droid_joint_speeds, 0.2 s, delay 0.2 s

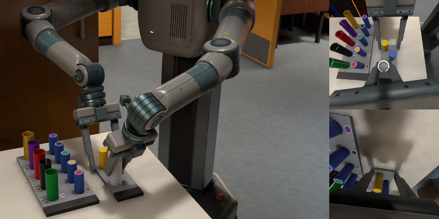R joints 84 12 -99 83 -105 50 -160, 706 110 819, 28 41 -86, -83 56 0, 75. L joints 85 19 -95 33 -57 88 -102, 770 179 856, -20 -46 -86, -91 40 -1, 31. Torso joints 646. Camera 1799 832 1612, -81 -40 -43, -46 88 5

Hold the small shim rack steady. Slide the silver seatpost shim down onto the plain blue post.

[0.00, 0.00, 0.00, 0.00, 0.00, 0.00, 0.00, 0.50, 0.18, 0.04, 0.04, 0.10, 0.02, 0.15, 0.14, 1.00, 0.000]
